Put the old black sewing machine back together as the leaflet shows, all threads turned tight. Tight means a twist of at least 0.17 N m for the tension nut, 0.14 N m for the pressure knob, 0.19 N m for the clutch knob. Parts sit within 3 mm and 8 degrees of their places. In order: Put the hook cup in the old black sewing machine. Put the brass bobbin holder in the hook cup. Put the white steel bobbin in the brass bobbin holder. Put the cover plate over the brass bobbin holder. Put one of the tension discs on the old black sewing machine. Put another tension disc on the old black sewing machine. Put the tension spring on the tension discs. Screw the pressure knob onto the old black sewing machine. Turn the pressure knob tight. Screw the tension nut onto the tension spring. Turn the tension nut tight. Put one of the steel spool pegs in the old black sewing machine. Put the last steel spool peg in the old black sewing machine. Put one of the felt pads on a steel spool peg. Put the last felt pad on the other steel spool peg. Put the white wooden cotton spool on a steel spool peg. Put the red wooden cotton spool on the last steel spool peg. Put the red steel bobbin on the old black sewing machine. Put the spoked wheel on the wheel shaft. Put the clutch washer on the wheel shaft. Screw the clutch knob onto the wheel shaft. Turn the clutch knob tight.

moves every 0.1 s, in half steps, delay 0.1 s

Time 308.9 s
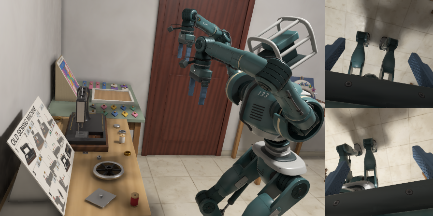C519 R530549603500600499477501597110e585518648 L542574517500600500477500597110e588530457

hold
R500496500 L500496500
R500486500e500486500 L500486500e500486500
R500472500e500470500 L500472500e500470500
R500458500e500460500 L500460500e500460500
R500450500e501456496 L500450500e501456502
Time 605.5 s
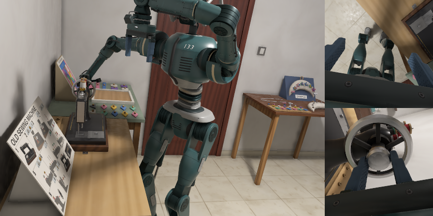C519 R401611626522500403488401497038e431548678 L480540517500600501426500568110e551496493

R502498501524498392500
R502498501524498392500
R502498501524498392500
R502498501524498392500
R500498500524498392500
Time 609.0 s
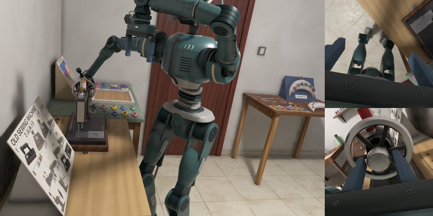C519 R402611626523500403404517478046e431548679 L480540517500600501426500568110e551496493

R500500500476502608500
R500500500475502609500
R500500500475500609500
R500500500475500609500
R500500500476500608500
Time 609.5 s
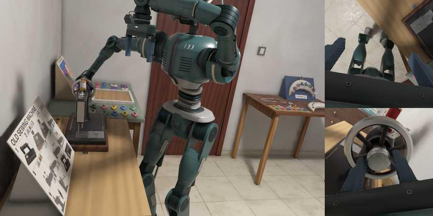C519 R402611626523500403437423486046e431548679 L480540517500600501427500568110e551496493

R500500500476502608500
R500500500475502609500
R500500500475500609500
R500500500475500609500
R500500500475500609500
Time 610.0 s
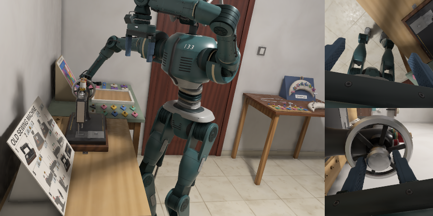C519 R402611626523500403533406508046e432548679 L480540517500600501426500568110e551496493

R500500500475500609500
R500500500476500608500
R500500500475500609500
R500500500475500609500
R500500500476500601500
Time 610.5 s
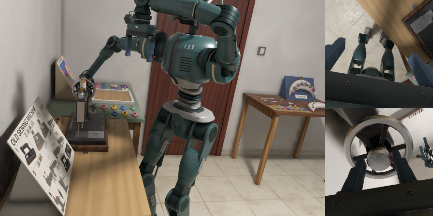C519 R402611626523500403596482522046e432548679 L480540517500600501426500568110e551496493

R500500500485500564500
hold
R500500500
R500500500500500500481
hold
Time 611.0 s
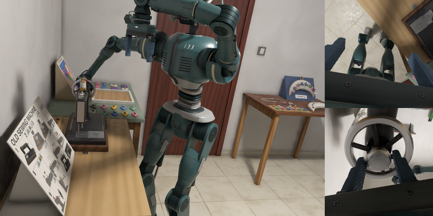C519 R402611626523500403592531522046e432548679 L480540517500600501427500568110e551496493

hold
hold
R500500500502500492500
R500500500510500455500
R500500500520500414500
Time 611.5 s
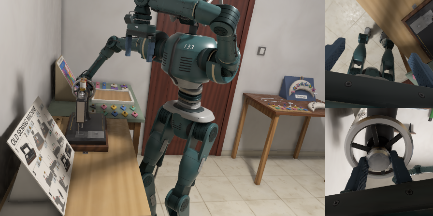C519 R402611626523500403593529522038e432548679 L480540517500600501426500568110e551496493

R500500500524500394500
R500500500524500392500
R500500500524500392500
R500500500525500391500
R500500500525500391500
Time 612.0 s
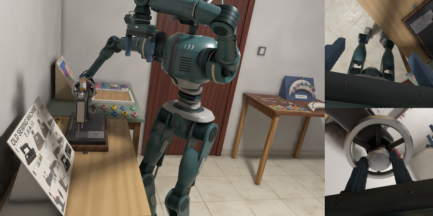C519 R402611626523500403578441518038e432548679 L480540517500600501427500568110e551496493

R500500500525500391500e495498496
R500500500525500391500
R500500500524498392500
R500500500525498391500
R500500500525500391500
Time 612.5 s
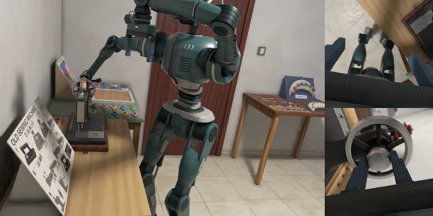C519 R402611626523500403489401497038e431548679 L480540517500600501427500568110e551496493

R500500500524500392500
R500500500524500392500
R500500500525500391500
R500500500525500391500
R500500500525500391500
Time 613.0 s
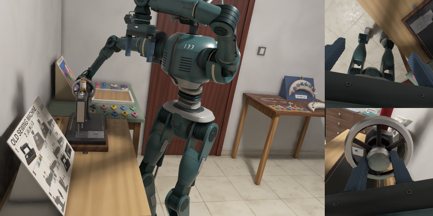C519 R402611626523500403411459479038e431548679 L480540517500600501426500568110e551496493

R500500500525500391500
R500500500525500391500
R500500500525500391500
R500500500523500390500
R500500500523500390500
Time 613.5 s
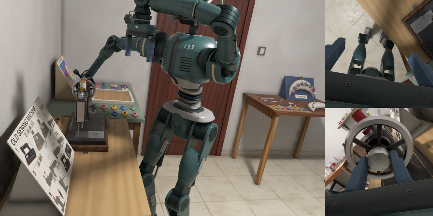C519 R402611626522500403421559482038e431548679 L480540517500600501426500568110e551496493

R500500500525498391500
R500500500525498391500
R500500500525500391500
R500500500523500390500
R500500500522500392500
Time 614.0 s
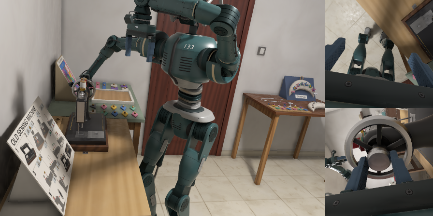C519 R402611626523501403510599503038e431548679 L480540517500600501426500568110e551496493

R500500500523500398500
R500500500513500435500
hold
hold
hold
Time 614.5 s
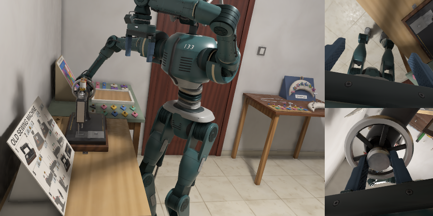C519 R402611626523500403571569517038e431548679 L480540517500600501426500568110e551496493

R500500500500500500510
R500500500498500508508
R500500500489500545500
R500500500480500586500
R500500500476500606500
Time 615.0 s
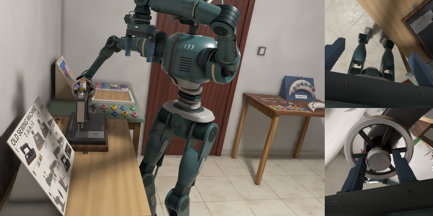C519 R402611626523500403554584513046e431548679 L480540517500600501427500568110e551496493

R500500500475500609500
R500500500476500608500
R500500500475500609500
R500500500475500609500
R500500500475500609500
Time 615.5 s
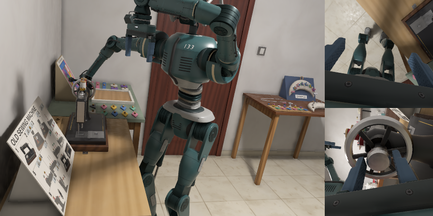C519 R402611626523500403456589490046e431548679 L480540517500600501427500568110e551496493

R500500500474500607500
R500500500473500609500
R500500500475502609500
R500500500475502609500
R500500500475500609500
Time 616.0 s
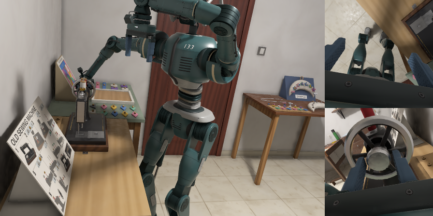C519 R402611626522500403403507478046e431548679 L480540517500600501427500568110e551496493

R500500500476500608500
R500500500476502608500
R500500500475502609500
R500500500475500609500
R500500500475500609500
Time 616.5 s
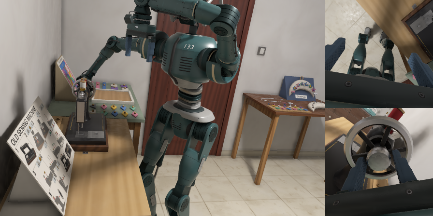C519 R402611626523500403446417488046e432548679 L480540517500600501427500568110e551496493

R500500500476500608500
R500500500475500609500
R500500500475502609500
R500500500476502608500
R500500500475500609500
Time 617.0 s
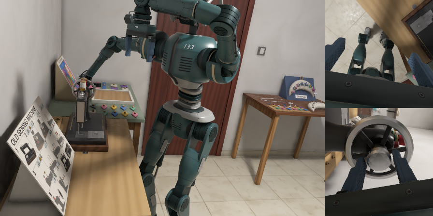C519 R402611626523500403542410510046e432548679 L480540517500600501426500568110e551496493

R500500500475500609500
R500500500476500608500
R500500500475500609500
R500500500476500608500
R500500500476500599500
